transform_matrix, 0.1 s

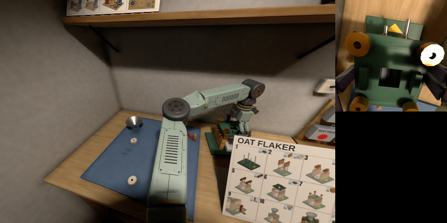R 707 -357 118, 0 0 -100, -99 -10 0, 120. Base. Camera 245 1 550, 83 1 -56, 1 -100 0
matrix: 0.103 -0.995 -0.003 0.707 -0.995 -0.103 -0.002 -0.357 0.001 0.004 -1.000 0.118; gripper: 0.120
base: 0.000 0.000 0.000

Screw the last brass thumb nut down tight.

matrix: 0.366 -0.931 0.006 0.710 -0.931 -0.366 -0.001 -0.356 0.003 -0.005 -1.000 0.120; gripper: 0.100
